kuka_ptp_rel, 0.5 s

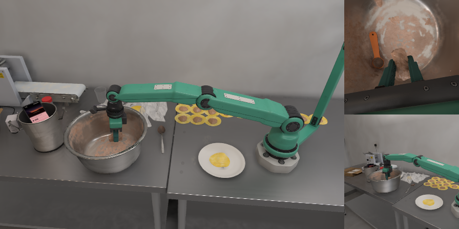R joints -47 69 24 80 164, 472 513 104, 8 9 -99, 89 -45 3, 27. Camera -291 827 822, 61 -50 -61, -64 -77 -1

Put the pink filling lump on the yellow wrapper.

PTP_REL {A1 -0.14, A2 -13.58, A3 12.31, A4 2.61, A5 -0.35}
GRIP(26.6)
